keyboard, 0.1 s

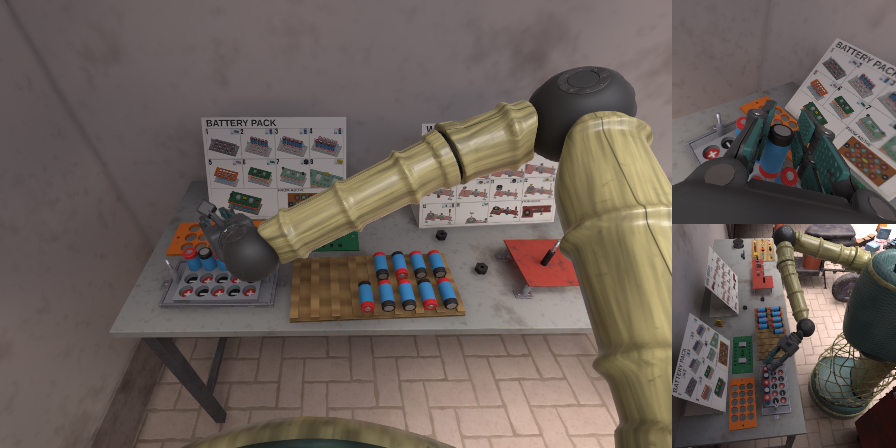R -255 466 497, -54 41 74, 80 -3 60, 31. Base. Camera 666, 0 69 73, 100 0 0

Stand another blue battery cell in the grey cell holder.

> a24 f5 s6 i5 q3 j2 x11
